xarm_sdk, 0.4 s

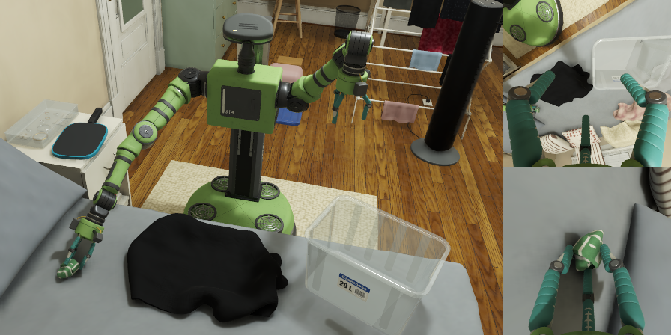R 745 -428 30, 74 -24 -63, 60 -19 78, 46. L 431 375 548, 0 0 -100, 0 100 0, 102. Camera 1692 281 1222, -80 -11 -58, -18 98 6
right.set_servo_cartesian([744.7, -427.7, 30.4, 128.7, -0.2, 72.2])
right.set_gripper_position(384)
left.set_servo_cartesian([431.4, 375.5, 548.2, -180.0, 0.1, -180.0])
left.set_gripper_position(850)

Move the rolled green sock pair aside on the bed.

right.set_servo_cartesian([727.3, -431.4, 42.9, 129.1, 0.0, 72.3])
right.set_gripper_position(297)
left.set_servo_cartesian([432.5, 374.9, 548.0, -180.0, 0.0, -180.0])
